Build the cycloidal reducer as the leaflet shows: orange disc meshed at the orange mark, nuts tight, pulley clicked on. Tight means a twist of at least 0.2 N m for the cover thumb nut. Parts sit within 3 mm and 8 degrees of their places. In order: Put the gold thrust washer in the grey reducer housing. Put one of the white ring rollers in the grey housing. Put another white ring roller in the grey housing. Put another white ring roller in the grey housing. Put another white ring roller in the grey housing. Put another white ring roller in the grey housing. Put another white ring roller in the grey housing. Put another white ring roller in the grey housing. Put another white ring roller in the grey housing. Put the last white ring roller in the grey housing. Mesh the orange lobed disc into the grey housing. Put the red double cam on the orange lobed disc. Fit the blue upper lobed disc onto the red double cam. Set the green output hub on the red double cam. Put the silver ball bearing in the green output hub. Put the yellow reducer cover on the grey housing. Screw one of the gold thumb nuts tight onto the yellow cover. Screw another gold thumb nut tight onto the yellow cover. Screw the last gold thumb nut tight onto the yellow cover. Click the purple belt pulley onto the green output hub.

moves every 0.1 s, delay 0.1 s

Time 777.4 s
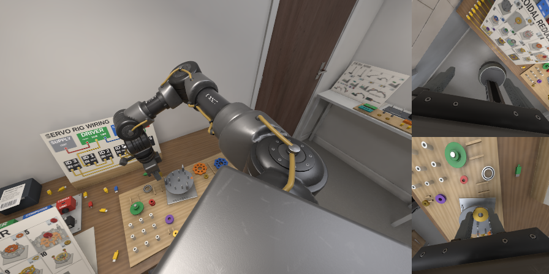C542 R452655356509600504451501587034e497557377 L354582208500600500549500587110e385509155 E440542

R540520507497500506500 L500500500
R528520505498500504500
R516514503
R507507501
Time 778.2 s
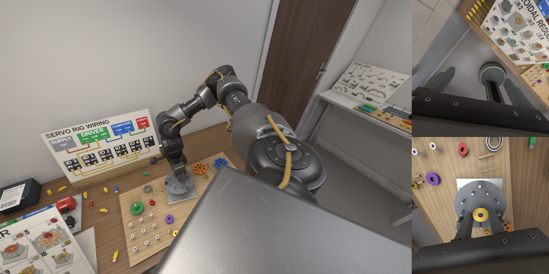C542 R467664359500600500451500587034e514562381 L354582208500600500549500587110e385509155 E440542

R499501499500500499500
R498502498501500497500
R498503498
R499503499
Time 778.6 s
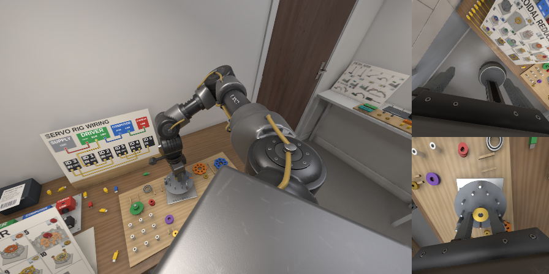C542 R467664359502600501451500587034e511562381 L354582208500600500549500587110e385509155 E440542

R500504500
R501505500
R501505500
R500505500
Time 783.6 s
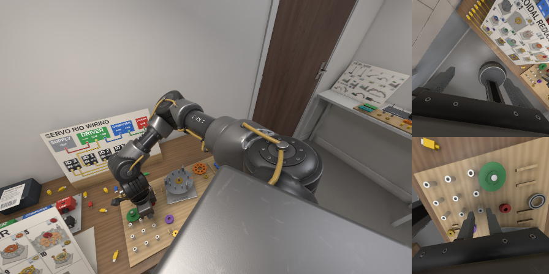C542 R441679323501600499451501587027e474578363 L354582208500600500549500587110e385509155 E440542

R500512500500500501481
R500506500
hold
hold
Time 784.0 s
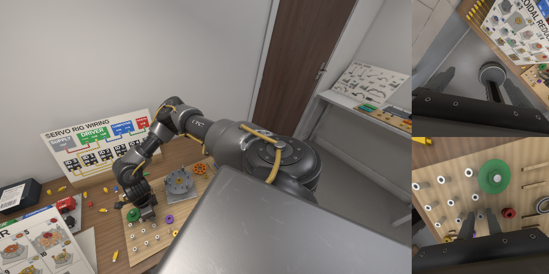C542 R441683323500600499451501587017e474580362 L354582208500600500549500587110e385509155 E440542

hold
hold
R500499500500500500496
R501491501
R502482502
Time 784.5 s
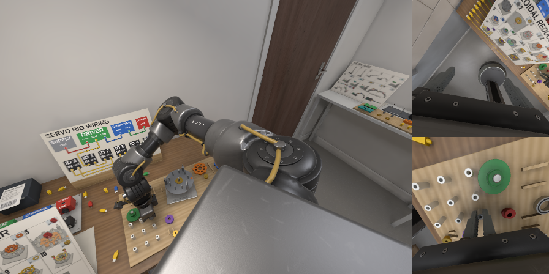C542 R441682323500600499451500587012e475580362 L354582208500600500549500587110e385509155 E440542

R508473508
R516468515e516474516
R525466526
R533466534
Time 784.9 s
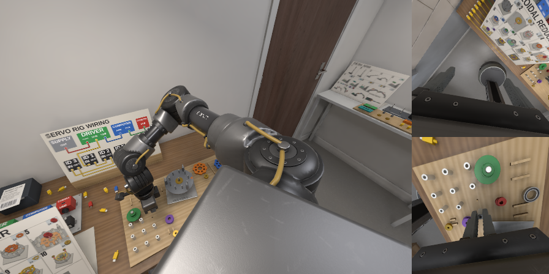C542 R448668331500600500451500587012e482570369 L354582208500600500549500587110e385509155 E440542

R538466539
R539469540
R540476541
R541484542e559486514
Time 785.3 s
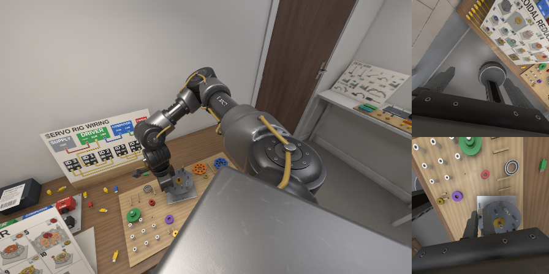C542 R464657348500600499451500587012e504561379 L354582208500600500549500587110e385509155 E440542

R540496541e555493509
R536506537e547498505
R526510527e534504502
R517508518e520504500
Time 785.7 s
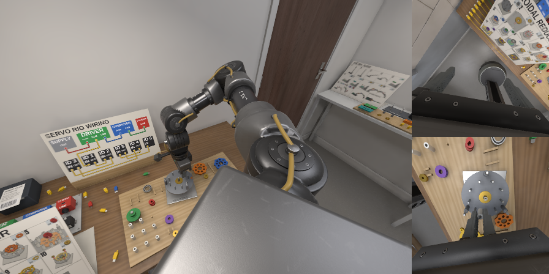C542 R476658360500600499451501587012e524559382 L354582208500600500549500587110e385509155 E440542

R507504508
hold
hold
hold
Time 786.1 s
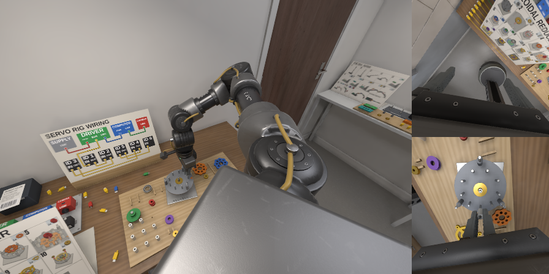C542 R478659363500600499451500587012e527560383 L354582208500600500549500587110e385509155 E440542

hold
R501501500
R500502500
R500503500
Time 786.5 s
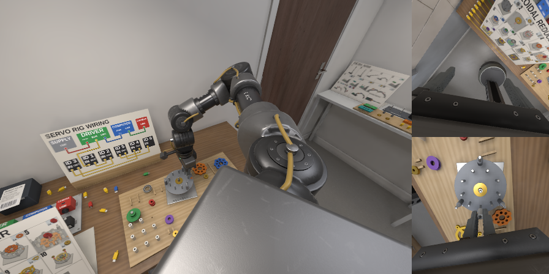C542 R478660362500600499451500587012e526560382 L354582208500600500549500587110e385509155 E440542

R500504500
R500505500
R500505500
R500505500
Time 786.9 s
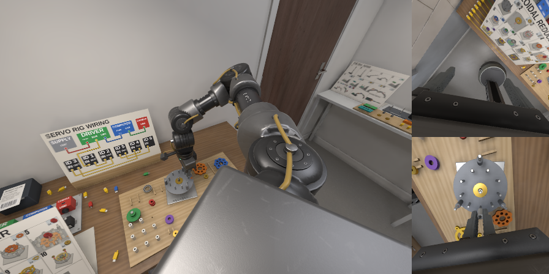C542 R478662363500600499451501587012e526561382 L354582208500600500549500587110e385509155 E440542

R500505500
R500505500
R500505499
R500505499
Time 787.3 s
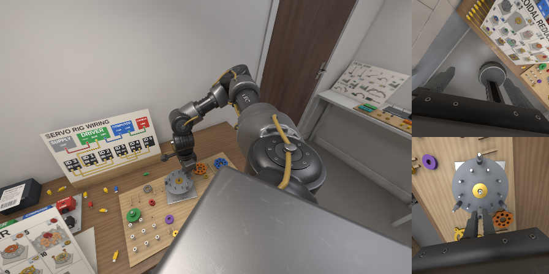C542 R478664362500600500451500587012e526562382 L354582208500600500549500587110e385509155 E440542

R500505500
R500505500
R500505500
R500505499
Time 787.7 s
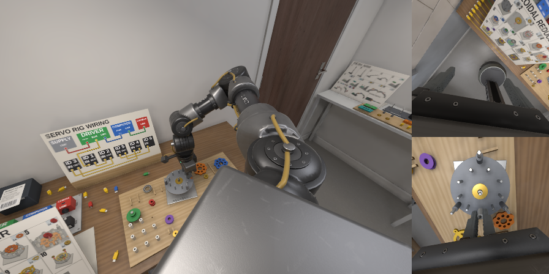C542 R478666363500600499451500587012e525563382 L354582208500600500549500587110e385509155 E440542

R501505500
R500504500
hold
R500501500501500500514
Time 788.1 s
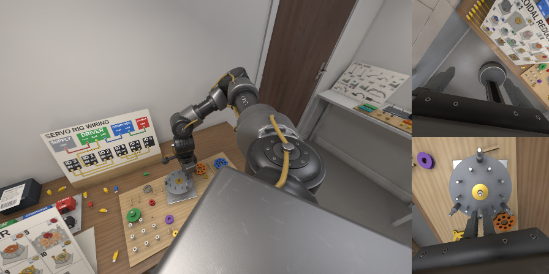C542 R478667362500600499451500587012e525564382 L354582208500600500549500587110e385509155 E440542

R500501500500500500506
hold
hold
hold
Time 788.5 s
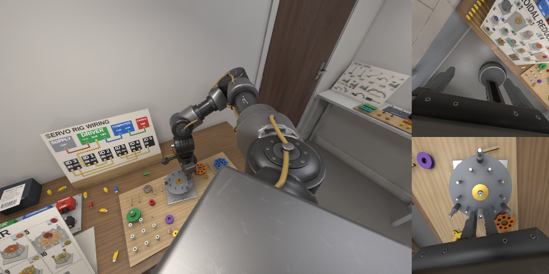C542 R478668362500600499451501587018e525564382 L354582208500600500549500587110e385509155 E440542

hold
hold
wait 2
R500492500
R500483500
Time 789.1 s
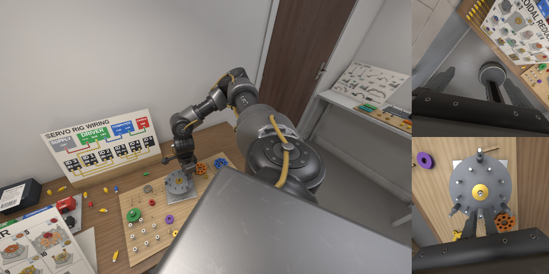C542 R478668362500600499451501587018e525564382 L354582208500600500549500587110e385509155 E440542

R499473498500501500500
R496469492500502500504
R486477477500509500500
R475490462500515499505e458495498
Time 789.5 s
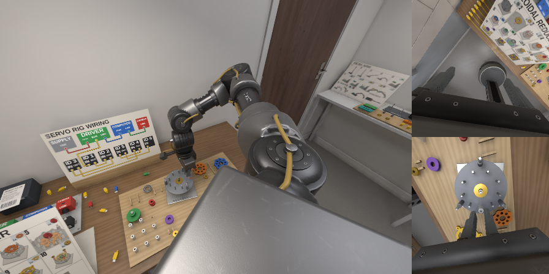C542 R476657360499600500453500588018e524559382 L354582208500600500549500587110e385509155 E440542

R469505453500519499500e442502494
R468513452500519499500e439511489
R470520452500519500500e442520485
R471523453500519500500e442523480
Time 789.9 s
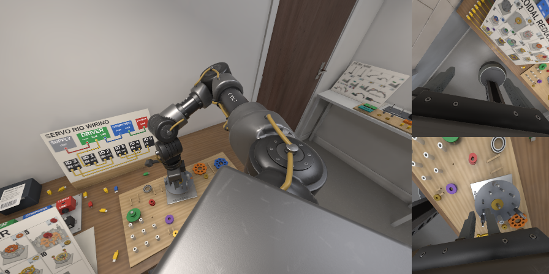C542 R465659342501600500477500597023e501563378 L354582208500600500549500587110e385509155 E440542

R472523453500519500500e444523476
R472522454500519500503e448523473
R473521457500517501500e455523472
R476519462500515501500e462520473
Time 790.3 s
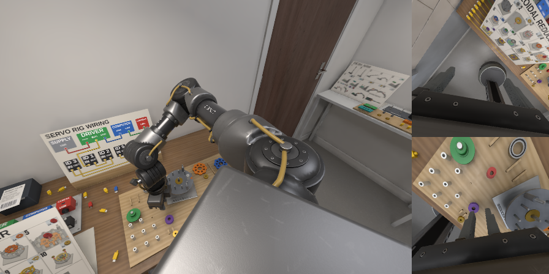C542 R452670321501600500506500600026e479572367 L354582208500600500549500587110e385509155 E440542

R482514472500511501500
R489509483500507500500
R496504492500504500500
hold
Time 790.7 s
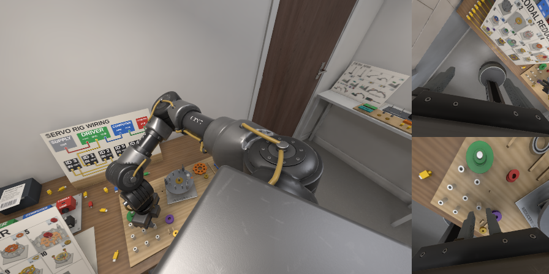C542 R447674312500600500518500598026e471576361 L354582208500600500549500587110e385509155 E440542

hold
hold
hold
R500505501
R500511502
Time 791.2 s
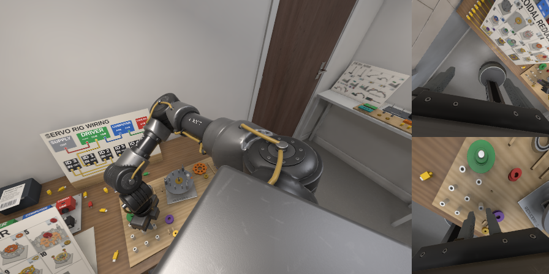C542 R447674312500600500519500598026e471577361 L354582208500600500549500587110e385509155 E440542

R500517502
R500520501
R500518500
R500512500500500501483
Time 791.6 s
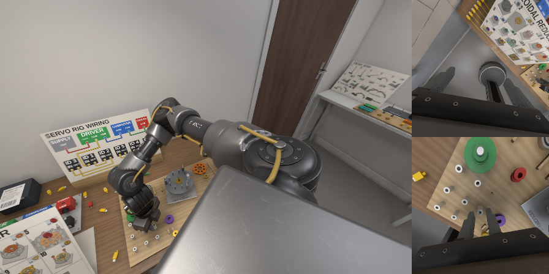C542 R447681313500600500519500598026e472582359 L354582208500600500549500587110e385509155 E440542

R500506500
hold
hold
R500499500500500500495
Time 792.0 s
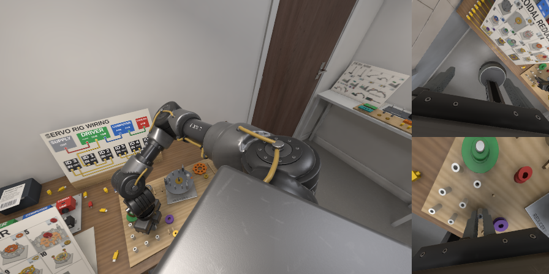C542 R447683313500600500519500598012e472583359 L354582208500600500549500587110e385509155 E440542

R500492500
R500484501
R503475506500502500504
R507470513500505499500
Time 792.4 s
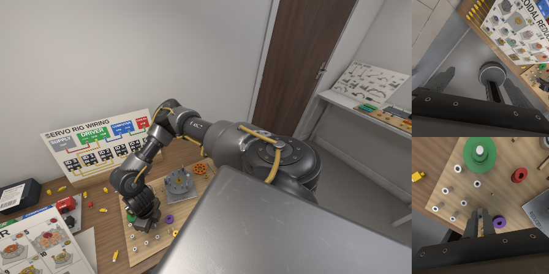C542 R447677314499600500520500598012e473579361 L354582208500600500549500587110e385509155 E440542

R514469527500511499500
R520470540500516500500
R523472547499519500500e548472531
R524473548499520500500
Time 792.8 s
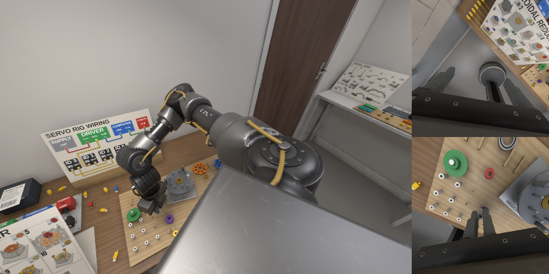C542 R454665328500600500538500592012e487569372 L354582208500600500549500587110e385509155 E440542

R524476549500520499500
R525480550500520499500
R525486553501521500500
R526494553501522500500
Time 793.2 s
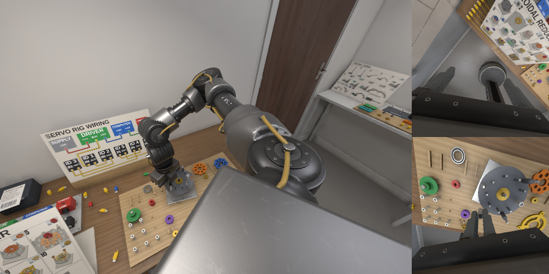C542 R465657352500600500566500575012e509562381 L354583208500600500549500587110e385509155 E440542

R525501550500520500500
R522506544500518500500
R516508532500513500500e521500501
R509507519501508500500
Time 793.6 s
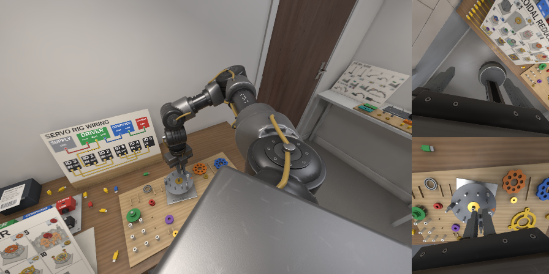C542 R472659367500600499581501558012e524562382 L354583208500600500549500587110e384509155 E440542

R503504508
R501502502
hold
hold
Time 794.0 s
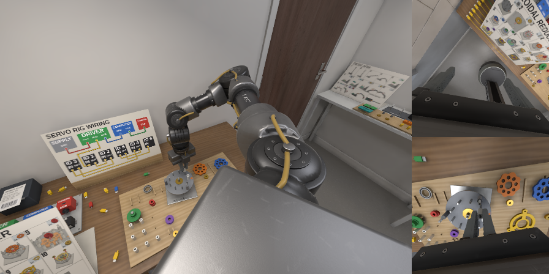C542 R473660369500600500582500557012e525562382 L354583208500600500549500587110e385509155 E440542

hold
hold
R500502499
R500503499
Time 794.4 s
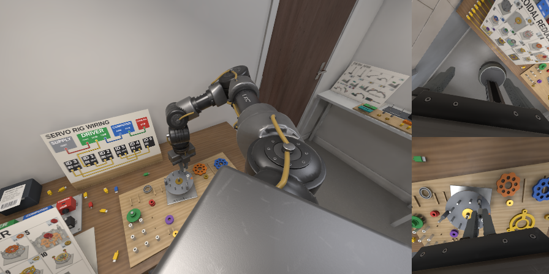C542 R473661369500600500582500557012e525562382 L354583208500600500549500587110e385509155 E440542

R500505500
R500505500
R501505500
R500506500
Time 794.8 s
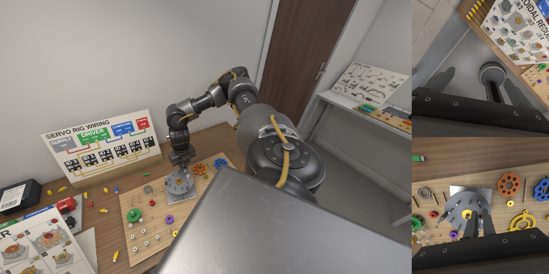C542 R473662369500600501582500557012e524563382 L354583208500600500549500587110e384509155 E440542

R500506500
R500505499
R500505499
R500505499
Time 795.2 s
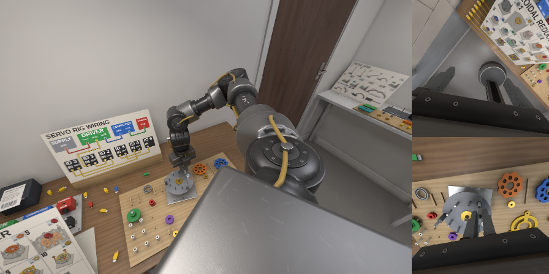C542 R473665369500600500582500557012e524565382 L354583208500600500549500587110e385509155 E440542

R500505499
R500505499
R500505499
R500505499
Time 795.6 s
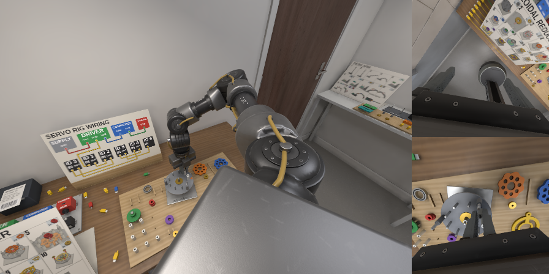C542 R473667369500600500582500557012e524566382 L354583208500600500549500587110e385509155 E440542

R500504499
R500503499
R500501499499500500515
R500501499499500500506
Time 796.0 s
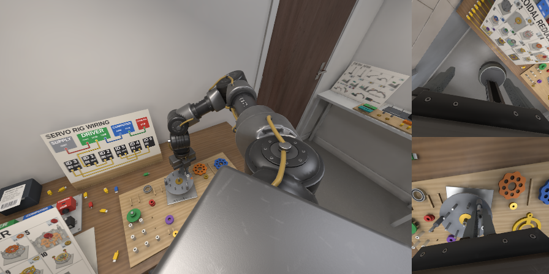C542 R473668369500600500582500557012e523566382 L354583208500600500549500587110e385509155 E440542

hold
hold
R500499501
hold
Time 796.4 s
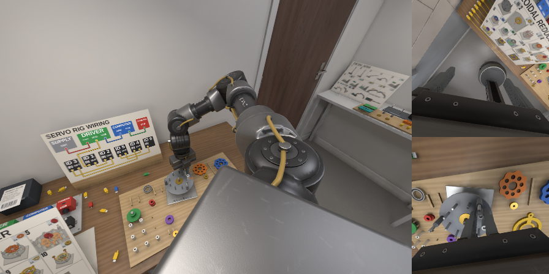C542 R473668369500600499582501557018e523566382 L354583208500600500549500587110e385509155 E440542

hold
hold
R500492500
R500483500
R499474499
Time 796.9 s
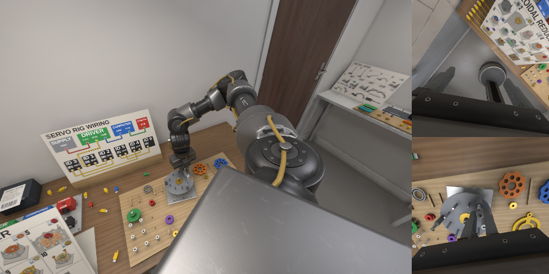C542 R473665369499600499582501557018e524565382 L354583208500600500549500587110e385509155 E440542

R498471497501499499505
R490475487500495499500
R479483475500489500500e474492499
R469493464500484500500e460494497
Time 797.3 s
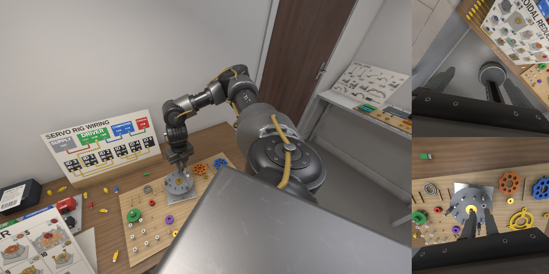C542 R469655364500600500578500563023e520560382 L354583208500600500549500587110e384509155 E440542

R464500457500481500503
R462504454500480500500
R462508454500480500500
R463514456500480500500
